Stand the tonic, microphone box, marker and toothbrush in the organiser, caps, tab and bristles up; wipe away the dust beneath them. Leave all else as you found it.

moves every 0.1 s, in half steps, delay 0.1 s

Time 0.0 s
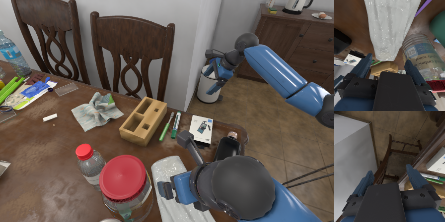C546 R549616401466591525502527404094e618579326 L512609289475590537407489465094e588579222

hold
R497500489497496501500 L504500495503504499500
R496502469496488501500 L511500487507512498500
R492506442492476504500 L519502475512522496500
R488510418490466505500 L527504463516530495500
R486508398487460506500 L536506449521534494500
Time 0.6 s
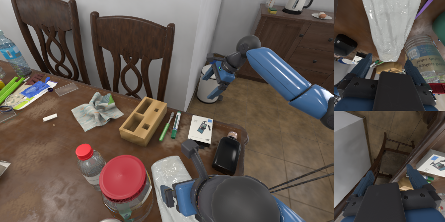C546 R548617392461591516514523404094e620579323 L515609285483588545403493476094e591579220

R487506388485456508500 L542506438525536494500
R488502384483454507500 L544504439527536494500
R491496381482454504500 L540504444525536496500
R493492382481454506500 L532504454520530496500
R497486383481456506500 L523504468514522496500
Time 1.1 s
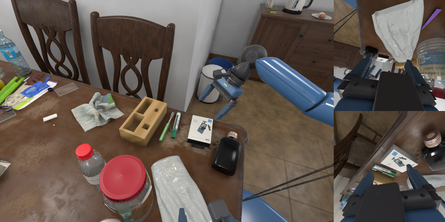C546 R545617360456589485552511415094e628578316 L526610269505574567400499509094e601578219

R500486382481456506500 L515502482507514498500
R504488381481456506500 L505500491
R508496382481458506500
R511508386481462506500
R515520393482466504500
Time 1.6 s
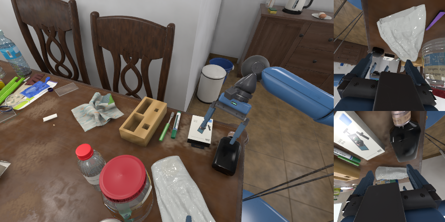C546 R546615328464581454581503442094e635577315 L529611265512571570401499517094e601578220

R518528403484470505500
R517526424486476504500
R512520445489484503500
R506512468493492502500
R504504489
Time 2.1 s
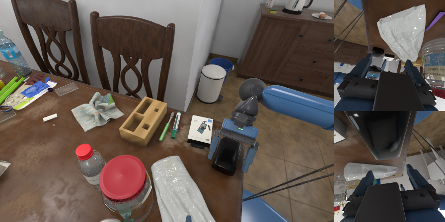C546 R550622306474574437592500462094e641576317 L529611265512571570401500517094e601578220

R501500498
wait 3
B500499499
B499491495
B498479487
B497468480
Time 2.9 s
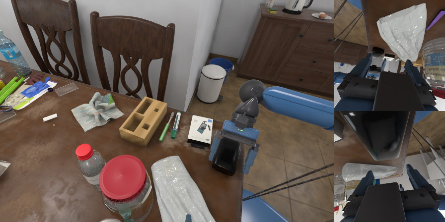C546 R551622307474573437592500461094e642576318 L529611267512571570402500518094e601578222

B497463477
R504500508 B496464478
B497473483
B499486491
hold
